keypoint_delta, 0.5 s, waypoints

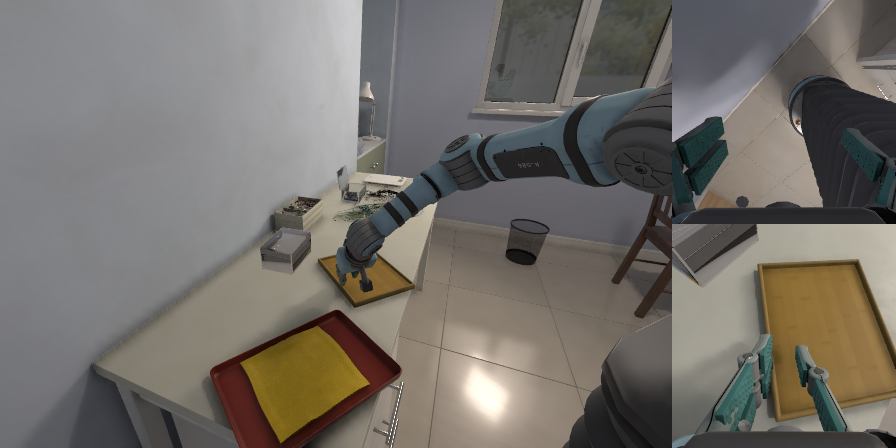R 36 469 697, -11 79 60, 95 -9 29, 26. L 330 280 -237, 0 100 0, -39 0 92, 120. Camera 1277, 0 42 91, 100 -1 0

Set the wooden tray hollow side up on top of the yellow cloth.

R469492547488513467483514481 L500499500500501500500501500
